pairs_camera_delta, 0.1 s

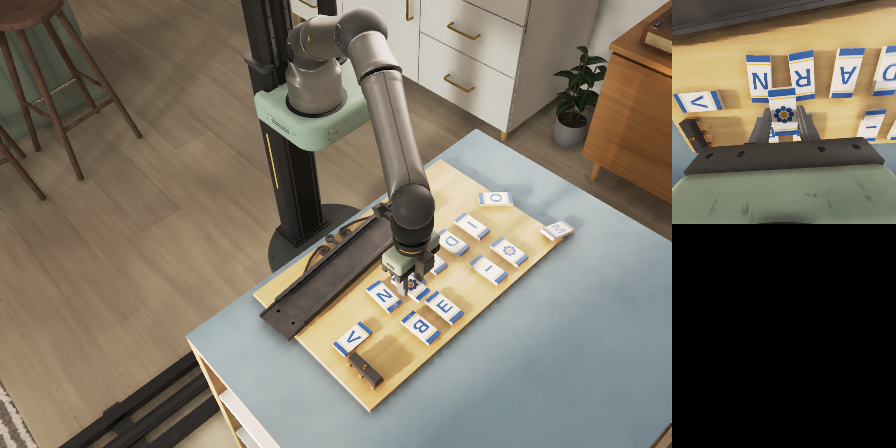R 148 117 1248, 7 66 75, 73 -54 41, 35. Base. Camera 1091, -7 -66 -75

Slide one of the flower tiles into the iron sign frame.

position x=-52 y=+8 z=-3 rotation rx=-0.1 ry=-0.7 rz=-0.3 grip=-10 | base forward=+0 left=+0 turn_left=+0.0
